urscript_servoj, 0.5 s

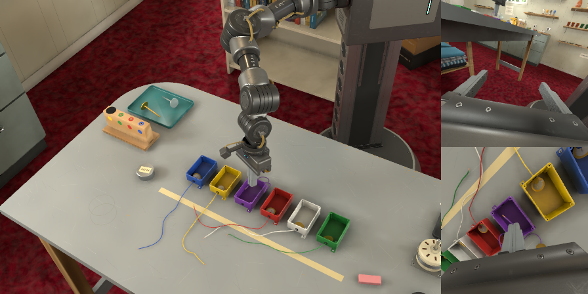R joints 105 52 -122 70 -68 9 -9, 591 -550 905, 14 -8 -99, -88 -47 -9, 0. L joints 52 38 -98 69 -8 60 -143, 474 138 744, -14 -98 -13, -99 14 -3, 110. Torso joints 699. Camera 1514 -609 2062, -68 -2 -73, 7 99 -8
servoj([1.8384, 0.9027, -2.1262, 1.2227, -1.1915, 0.1515, -0.1513]) # right
rq_move(255) # right
servoj([0.8993, 0.6640, -1.7141, 1.1992, -0.1476, 1.0479, -2.4973]) # left
rq_move(0) # left
set_torso([0.699])

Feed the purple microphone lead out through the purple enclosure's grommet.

servoj([1.8231, 0.8685, -2.1647, 1.1595, -1.1822, 0.2084, -0.3334]) # right
servoj([0.8995, 0.6644, -1.7141, 1.2003, -0.1476, 1.0472, -2.4974]) # left
